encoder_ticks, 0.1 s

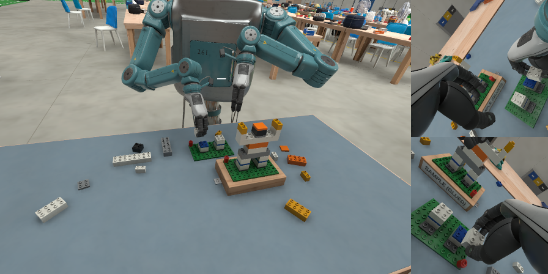R joints 43 18 -60 114 16 -88 44, 439 -9 88, 1 0 -100, 92 39 0, 26, tips 15 26 124, 24 66 125, 6 67 125. L joints 68 36 -69 138 37 -108 83, 400 113 191, 0 0 -100, -100 1 0, 40, tips 15 -19 124, 23 -75 126, 6 -74 125. Torso joints 320. Base. Camera 1096 63 524, -82 -6 -57, -11 99 6
2539,2249,1370,3350,2235,1049,2547,26,15,26,124,24,66,125,6,67,125,2822,2456,1261,3619,2473,817,2987,40,15,-19,124,23,-75,126,6,-74,125,320,0,0,2048

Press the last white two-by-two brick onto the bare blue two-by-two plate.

2553,2205,1360,3286,2222,1070,2544,11,18,55,114,22,52,120,5,53,120,2821,2455,1261,3618,2473,817,2987,40,15,-19,124,23,-75,126,6,-75,125,320,0,0,2048
